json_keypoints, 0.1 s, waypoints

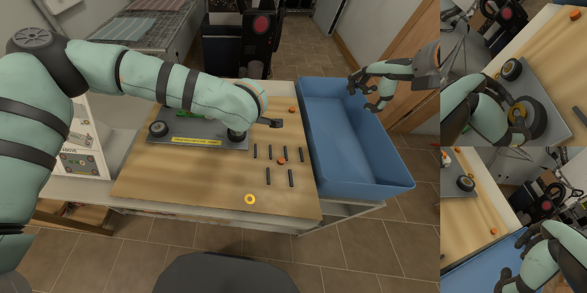R 527 -254 184, 0 0 -100, 94 34 0, 22, tips 13 16 90, 14 63 91, 5 37 62. L 522 11 68, 0 0 -100, -99 -17 0, 11, tips 15 -22 91, 15 -54 91, 5 -38 54. Base. Head 7 42. Camera 195 9 445, 56 10 -82, 12 -99 -3
{"right": {"points": [527.2, -254.2, 303.9, 507.6, -260.9, 183.9, 546.7, -246.8, 184.0], "thumb": [13.3, 15.6, 90.5], "index": [13.8, 63.0, 91.4], "middle": [5.1, 36.6, 62.4]}, "left": {"points": [521.1, 10.9, 188.4, 506.0, 8.6, 68.3, 537.0, 13.9, 68.5], "thumb": [14.9, -22.0, 90.9], "index": [14.9, -54.4, 91.4], "middle": [5.3, -37.8, 54.0]}, "base": [0.0, 0.0, 0.000], "head": [0.127, 0.730]}

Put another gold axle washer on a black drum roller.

{"right": {"points": [527.0, -253.8, 303.7, 507.4, -260.7, 183.7, 546.5, -246.7, 183.7], "thumb": [13.3, 15.9, 90.5], "index": [13.9, 63.1, 91.4], "middle": [5.1, 36.7, 62.0]}, "left": {"points": [521.0, 11.0, 186.5, 511.7, 9.5, 66.4, 531.4, 12.9, 66.5], "thumb": [14.9, -24.8, 89.2], "index": [15.5, -50.2, 89.8], "middle": [5.3, -37.8, 53.9]}, "base": [-0.2, -0.1, -0.001], "head": [0.121, 0.733]}
